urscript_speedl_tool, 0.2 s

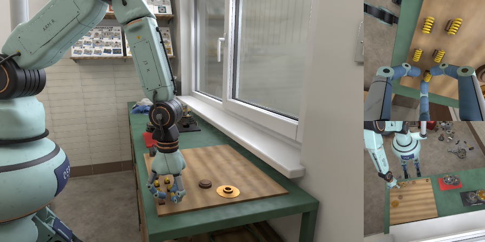R -42 386 596, 0 100 0, 100 0 9, 24, tips 0 -18 133, 18 10 133, -19 11 133. Base. Camera 403, 0 26 97, 100 2 0

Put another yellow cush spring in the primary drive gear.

speedl(in_tool([0.000, 0.000, 0.000, 0.00, 0.00, 0.00]), a=5)
rq_move(216)
set_thumb([0.000, 0.011, 0.000])
set_index([0.000, 0.000, 0.000])
set_middle([0.000, 0.000, 0.000])
set_base([0.000, 0.000, 0.00])
